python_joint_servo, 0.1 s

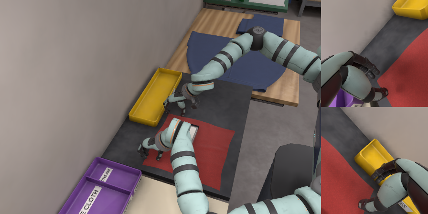R joints 104 48 -90 95 -140 76 -122, 608 -77 910, -1 0 -100, 100 2 -1, 47, tips 12 9 104, 17 69 105, 3 69 105. L joints 74 50 -53 99 75 -97 91, 610 148 898, 0 0 -100, -100 -3 0, 30, tips 13 -18 104, 18 -60 105, 4 -61 105. Torso joints 184. Base. Camera 340 679 1695, 29 -67 -68, -92 -39 -2
right.servo_j([1.812, 0.836, -1.573, 1.661, -2.440, 1.319, -2.126])
right.gripper.move(0.047)
right.move_thumb(0.012, 0.009, 0.104)
right.move_index(0.017, 0.069, 0.105)
right.move_middle(0.003, 0.069, 0.105)
left.servo_j([1.291, 0.871, -0.921, 1.727, 1.312, -1.699, 1.594])
left.gripper.move(0.030)
left.move_thumb(0.013, -0.018, 0.104)
left.move_index(0.018, -0.060, 0.105)
left.move_middle(0.004, -0.061, 0.105)
torso.move(0.184)
base.move(0.000, 0.000, 0.000)

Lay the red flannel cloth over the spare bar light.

right.servo_j([1.778, 0.838, -1.581, 1.638, -2.458, 1.280, -2.122])
left.servo_j([1.286, 0.862, -0.924, 1.720, 1.297, -1.689, 1.592])
